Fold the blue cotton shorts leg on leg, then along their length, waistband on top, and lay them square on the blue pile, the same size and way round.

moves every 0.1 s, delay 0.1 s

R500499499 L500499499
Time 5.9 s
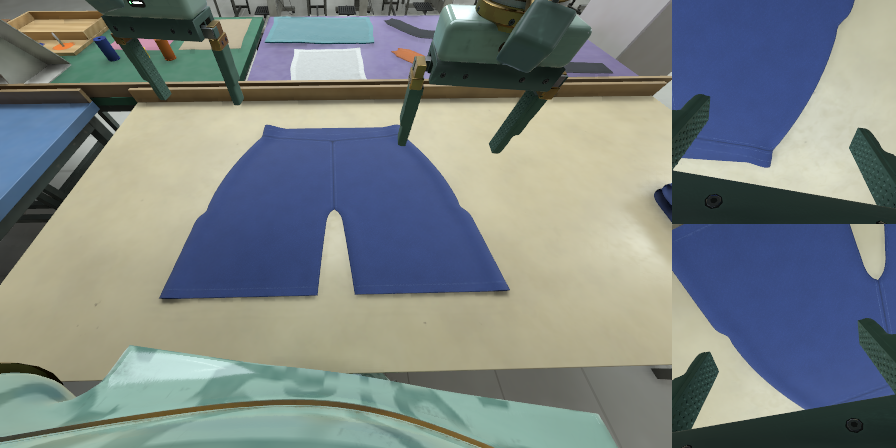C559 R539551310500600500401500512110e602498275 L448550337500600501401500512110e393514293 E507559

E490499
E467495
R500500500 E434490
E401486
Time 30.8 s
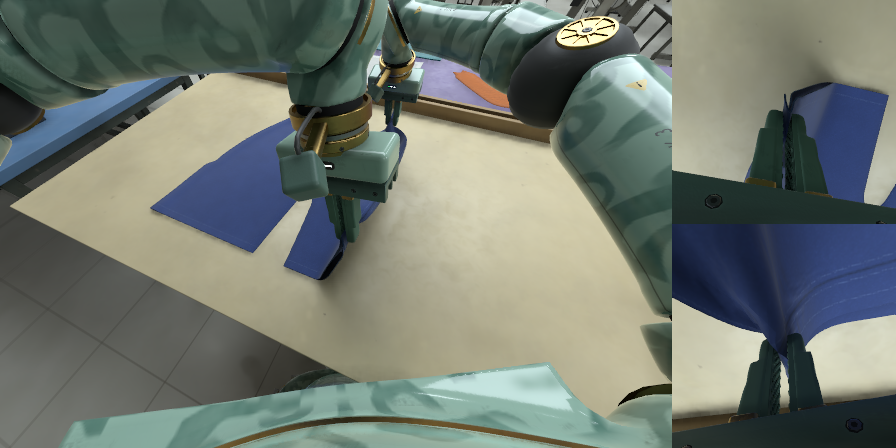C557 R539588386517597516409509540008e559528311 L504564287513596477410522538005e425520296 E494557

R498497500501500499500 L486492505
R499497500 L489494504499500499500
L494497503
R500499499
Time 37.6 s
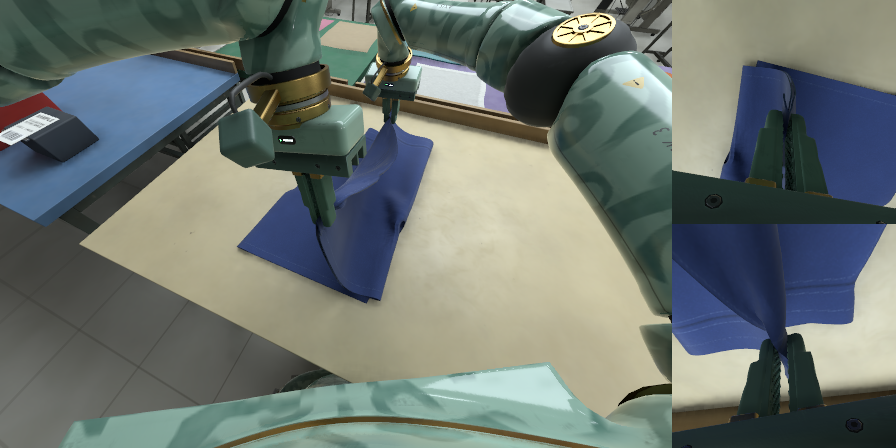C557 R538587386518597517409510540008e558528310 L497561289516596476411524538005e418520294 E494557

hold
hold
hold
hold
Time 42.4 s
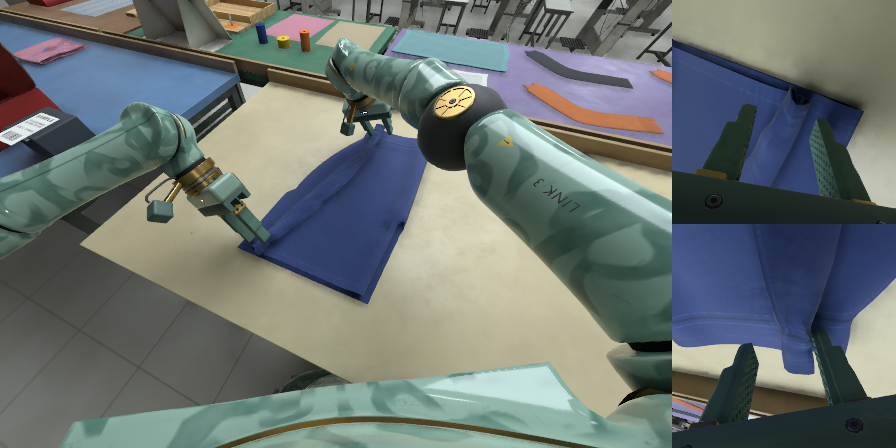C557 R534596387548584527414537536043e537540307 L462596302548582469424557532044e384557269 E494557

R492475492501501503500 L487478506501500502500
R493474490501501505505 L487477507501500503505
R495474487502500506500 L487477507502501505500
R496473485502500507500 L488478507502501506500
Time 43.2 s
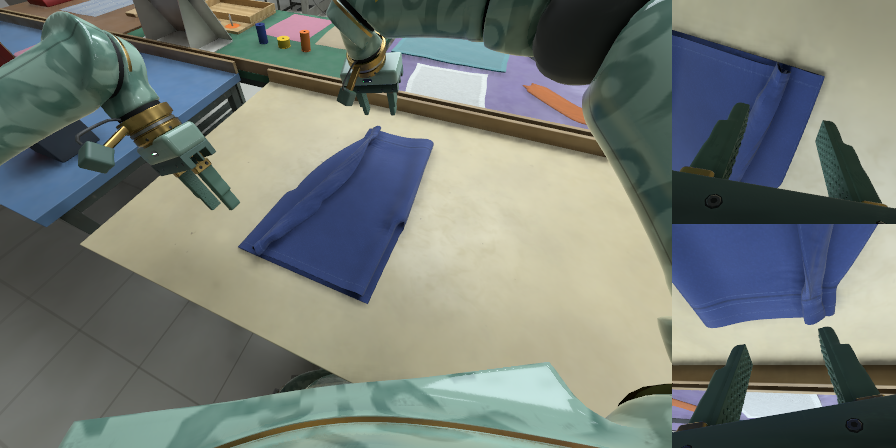C557 R529575378534589530410521538053e558515308 L451578309537589474418545535054e382543272 E494557

R501491492 L498493502
hold
hold
hold
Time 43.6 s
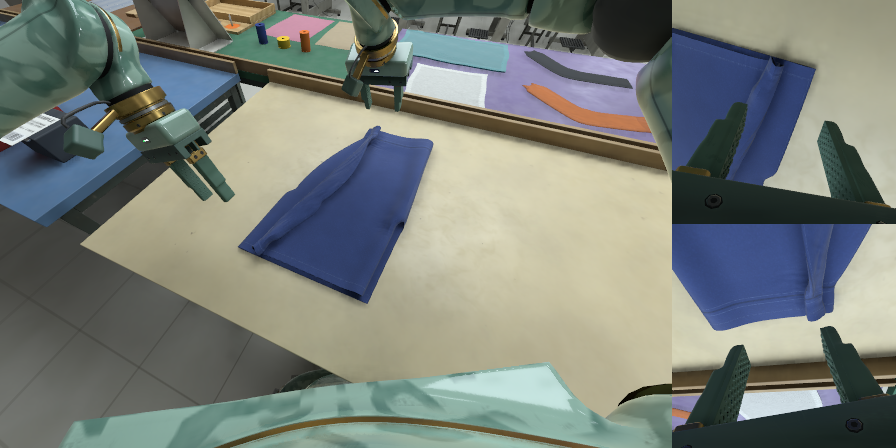C557 R529571374528591531409515538056e565511307 L450575310532592476416539536057e383539273 E494557

hold
hold
hold
R501499498 L503500500501502500500
R503499498500500501500 L507500501503505501503
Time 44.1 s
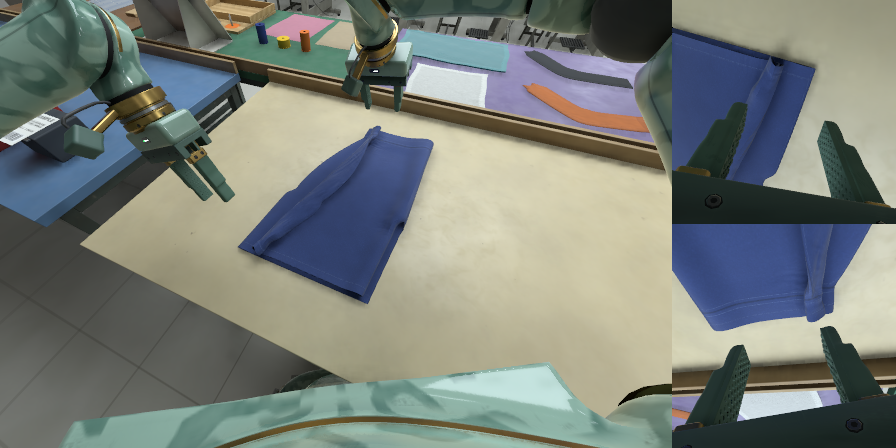C557 R529571374528591531409515539056e565511307 L450575310533591476416540536057e383539273 E494557

R504499498 L510500502504506501500
R504500497499501500500 L511500503504506500503
R504499497 L511500503504507500500
R504499496 L512500503505508500500
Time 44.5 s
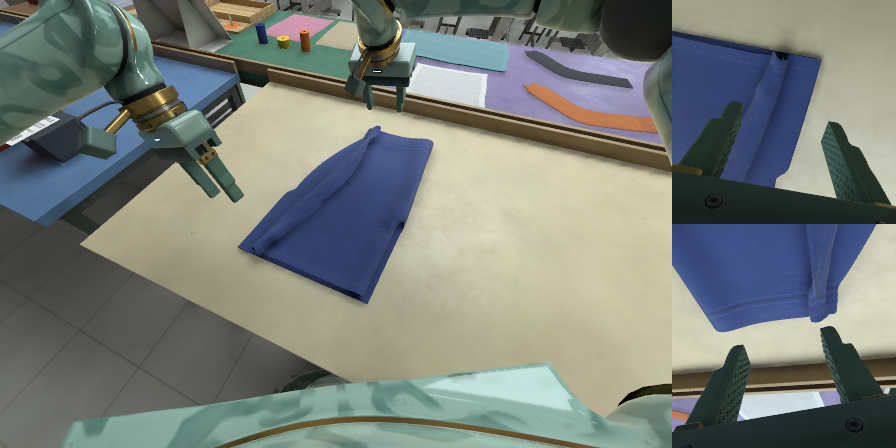C557 R531571373528591530409515539056e566510307 L454575311530593478419537545063e385540276 E494557

R505499496500500501500 L513500503505508501500
R505499496 L513501503505508501506
R506498496 L513501503506509500500
R506498496 L514501503506510500503
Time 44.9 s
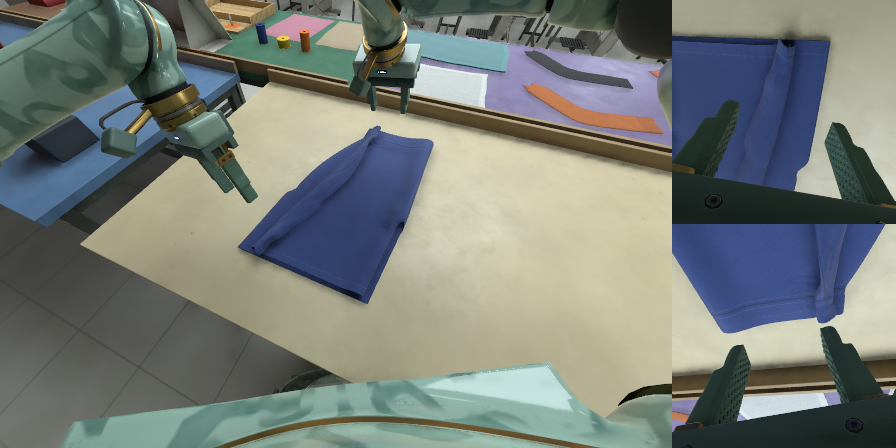C557 R533571372527592530409514539056e569510306 L459576313526595481425532557069e390540280 E494557

R506499495499500501500 L515501504505510501500
R507499495 L515502504505510501503
R507499495500501501500 L515502504506511500500
R507499494500501501500 L515502504506511500503
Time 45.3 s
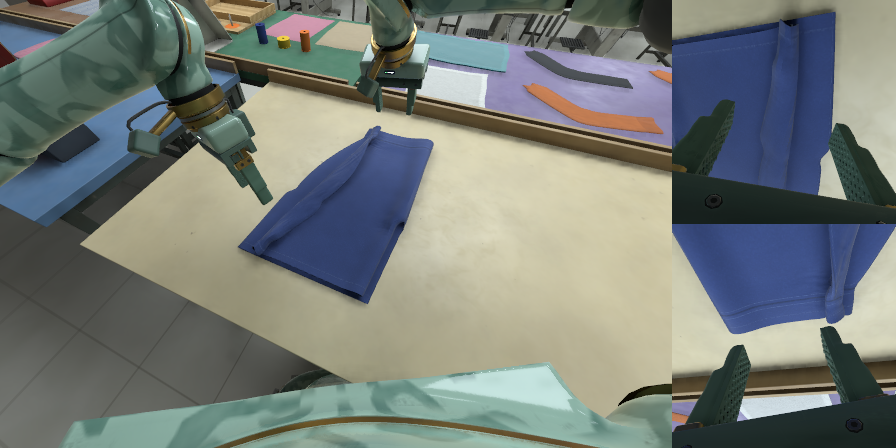C557 R535571370526592529409514539056e573509305 L466577315523596485435526571075e395541284 E494557

R508498494 L516503505505511501500e516508510
R508498495499500501500 L517503505505512501504
R508499495 L517503505505513500500
R508499493500500501500 L516503504505513500503
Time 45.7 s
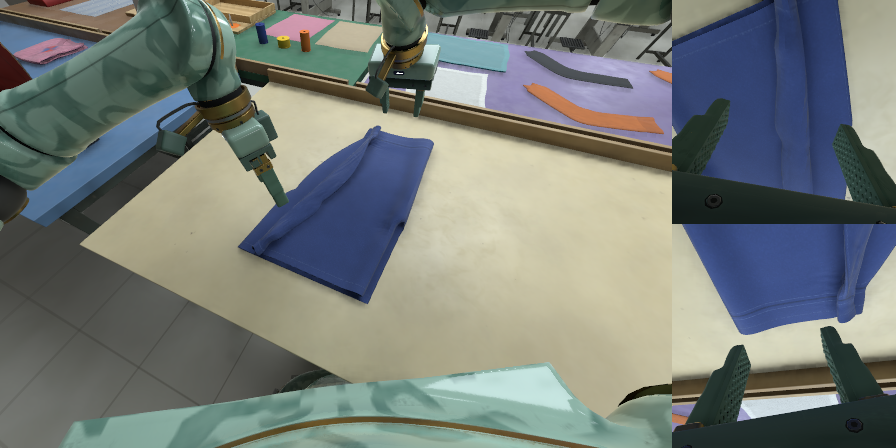C557 R539571368525593528409513540056e577508304 L473578317520597489449520583082e402544288 E494557

R509498493500500501500 L515503504505513501500
R509498494500500501500 L516503504505513501503
R509498493499500501500 L516504505504513501500
R508498493499500502500 L516504505504513501504
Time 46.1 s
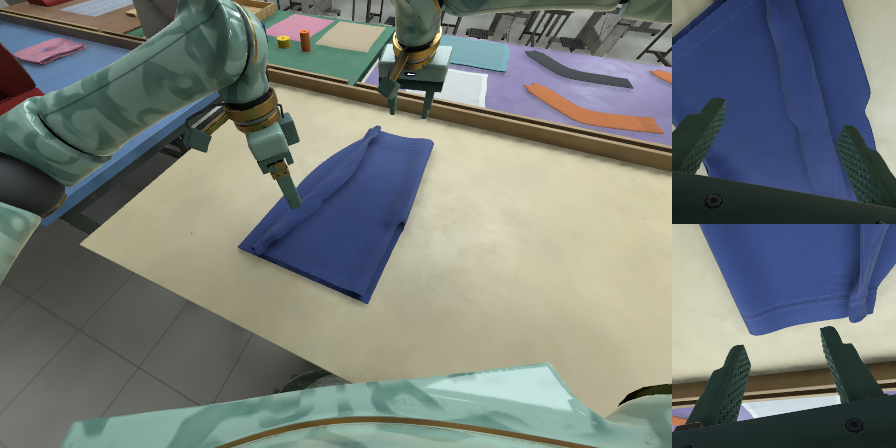C557 R543570365524593528409511540056e583507302 L480579320516598492467513593088e410546291 E494557

R509498493 L515504504504513501500
R509499493500500501500 L515504504503513501503
R509499493500500501500 L515504505502514502500
R509498492500500502500e515503495 L515504505503516502504e522506505
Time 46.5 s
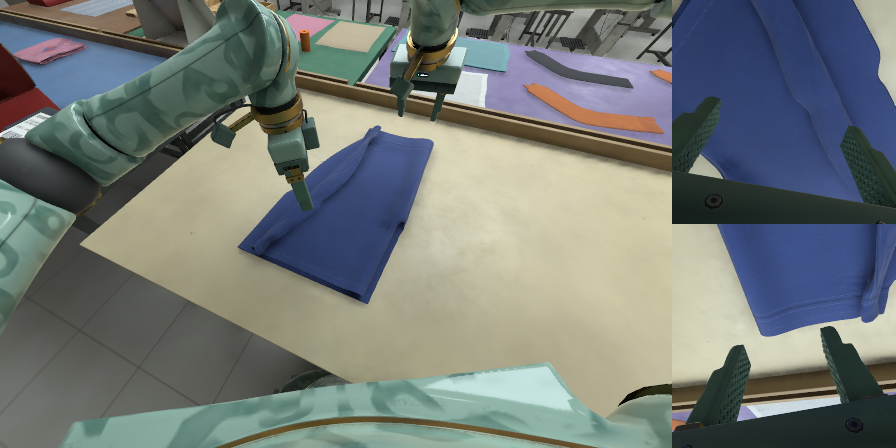C557 R546570362522594528409509539056e588507300 L487581322513599494486508599095e418548294 E494557

R509497491499500502500 L515504504503517502500e521508503
R509497491499500502500 L514504504503517502503
R508497491500500503500 L514505505503517502500
R508498491 L514506505503517502503
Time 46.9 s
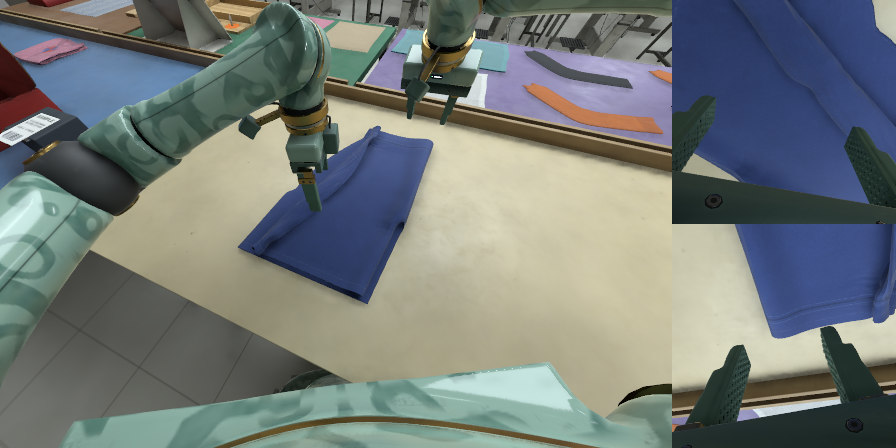C557 R550569359519594527408507539056e594507298 L493584324508600495512504599102e427550296 E494557

R508497491500501502500 L513506505503516502500
R507497491500501502500 L512506505503515502500
R507498491500500502500 L511506504502514502500
R508498491500500502500 L511507503502512502504
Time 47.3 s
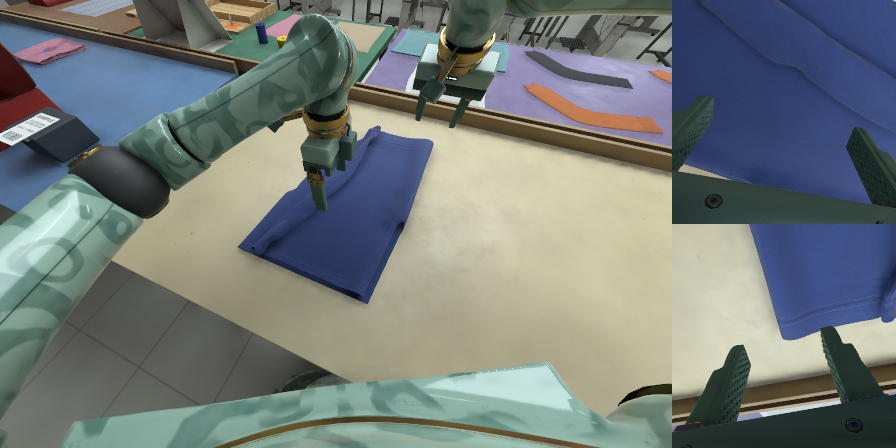C557 R554568355515595527408503540056e600507295 L499587327504600497536501593105e436553297 E494557

R508498491500500502500 L510507503502511501500
R507498491 L508507503502510501500e514511497
R507498491499500501500 L507508503502507501500
R507499491 L507509502501506501500
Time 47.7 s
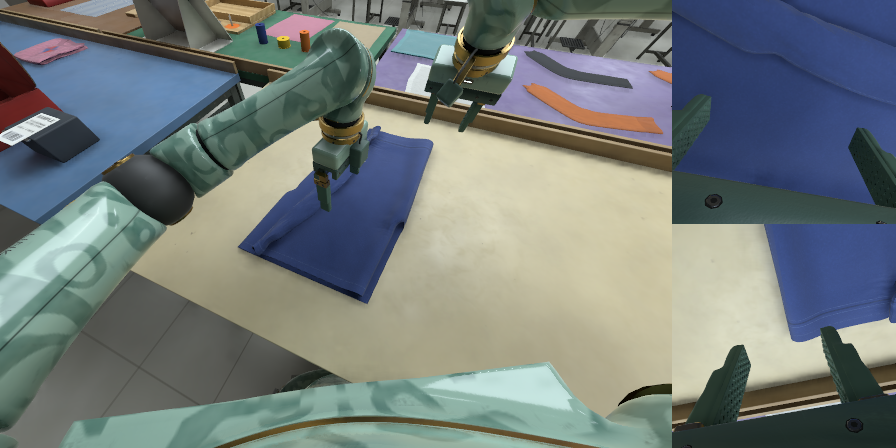C557 R557568351513595527408501540056e606508291 L504590329501600499552501585109e442556296 E494557

R507499492500500501500 L506509502501504500500
R507499493 L505508502501503500500
R506499492 L504509501
R506499493 L503511501
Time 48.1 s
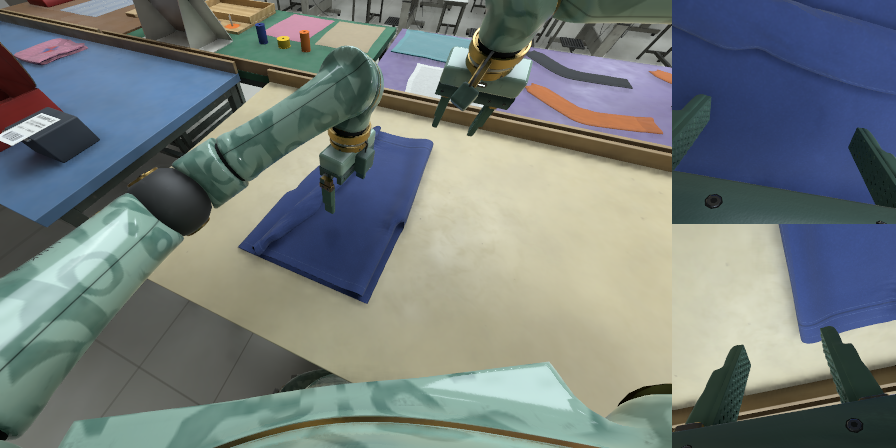C557 R560568348511596527408500540056e610509288 L506594330500600500558500581109e446560295 E494557

R505499493 L502514500
R505499493 L502515500
L501509500
hold
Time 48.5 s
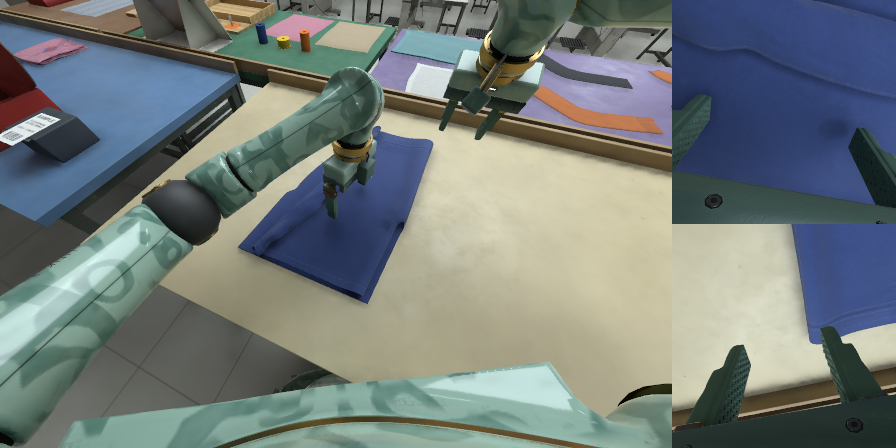C557 R563568345511596527408500540056e613509286 L507601330500600500558500581109e448564293 E494557

hold
R500500499
hold
L500502500
L499504500
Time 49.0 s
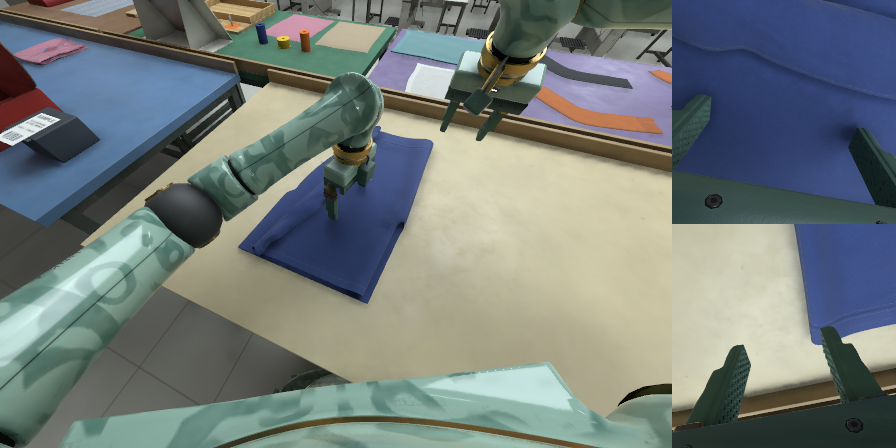C557 R563568345511596527408500540056e613509285 L507601330500600500558500581109e448565293 E494557

L499503501
L498502502
L497501502
L495500502
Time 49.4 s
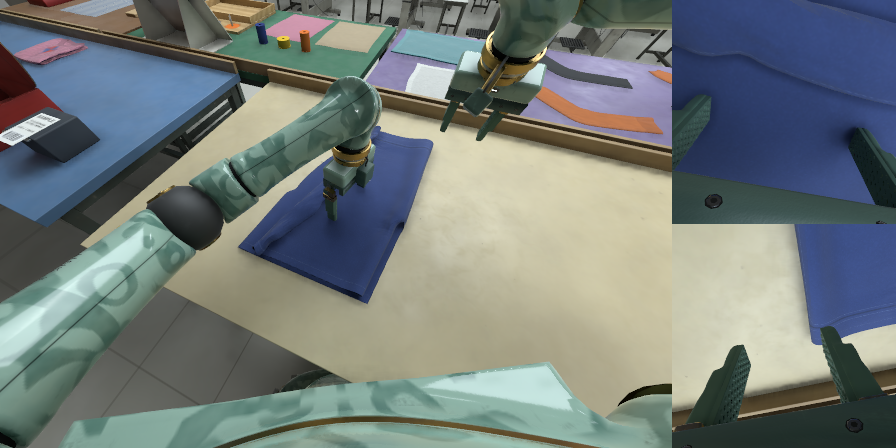C557 R563568345511596527408500540056e613509285 L507603331500600500558500581109e448566293 E494557

L495500502
L496500503500501500500
L496500503
L495499503
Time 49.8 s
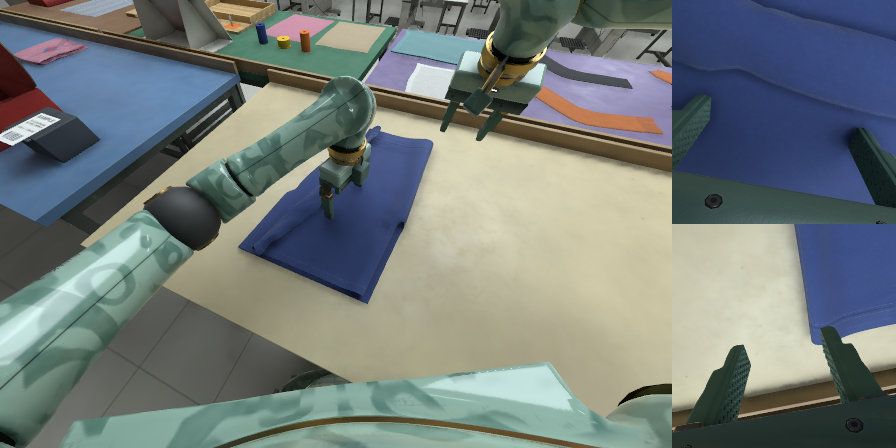C557 R563568345511596527408500540056e613509285 L505603332500600500559500581109e447566293 E494557

L495499503
L495499503
L495500503
L495500503
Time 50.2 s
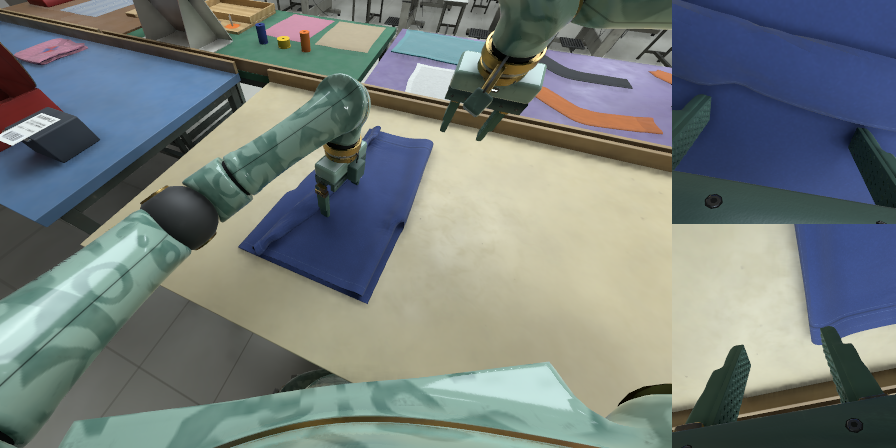C557 R563568345511596527408500540056e613509285 L503603334500600500559500581109e446566293 E494557

L496499502
L496499502
L495499503
L495500503
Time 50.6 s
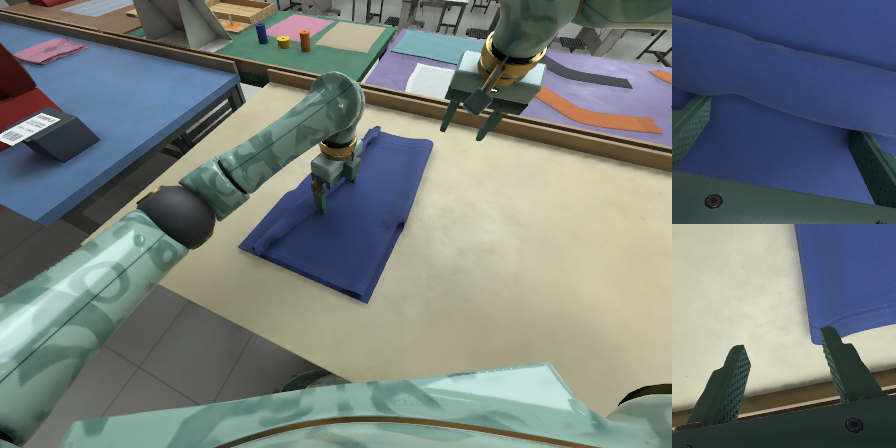C557 R563568345511596527408500540056e613509285 L501603335500600500559500581109e445566293 E494557

L496500503
L496500503
L495499503
L495499503
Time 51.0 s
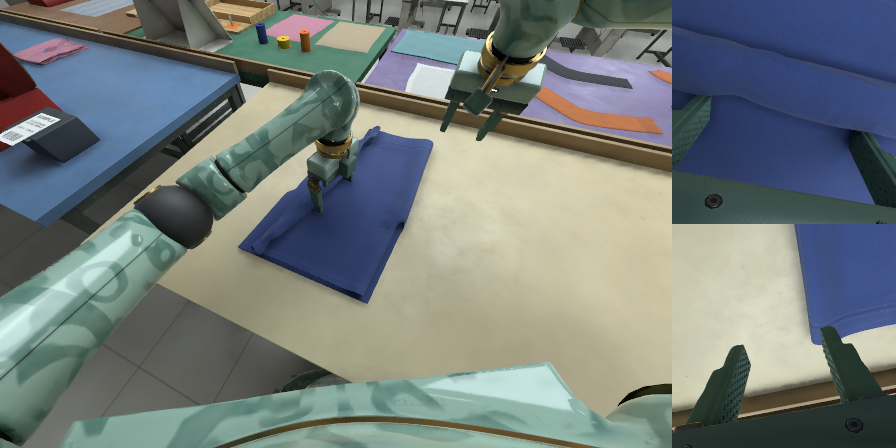C557 R563568345511596527408500540056e613509285 L499603337500600500559500581109e444566293 E494557

L495500502
L495500502
L496499503
L496499503e500503499
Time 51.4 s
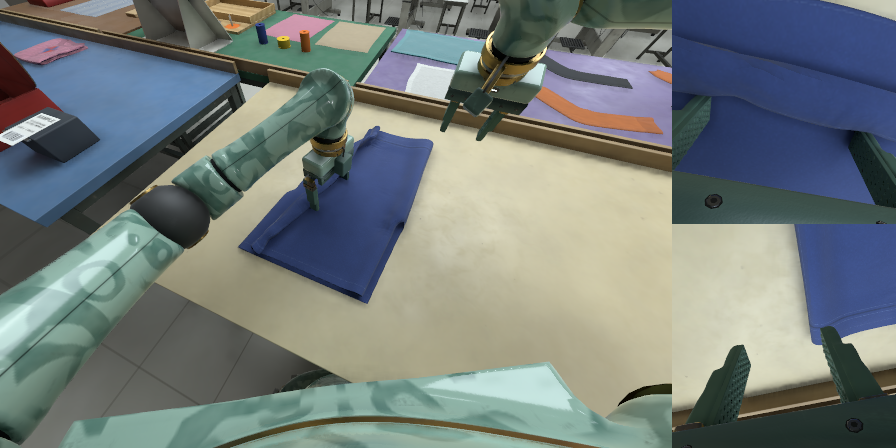C557 R563568345511596527408500540056e613509285 L497603338500600500559500581109e443566293 E494557

L496499503
L495500503
L495499503501500500500
L495499502
